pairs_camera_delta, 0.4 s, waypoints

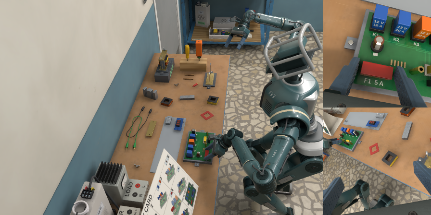R 429 -372 1913, -48 88 3, -43 -27 86, 110. L 241 243 1667, -55 51 66, 21 -68 71, 55. Base. Camera 1357, -11 -73 -67

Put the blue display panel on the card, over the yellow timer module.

R: position x=+0 y=+0 z=+0 | L: position x=-3 y=-13 z=-10 rotation rx=-0.1 ry=-0.1 rz=-0.2 grip=-1 | base forward=+0 left=+0 turn_left=+0.0
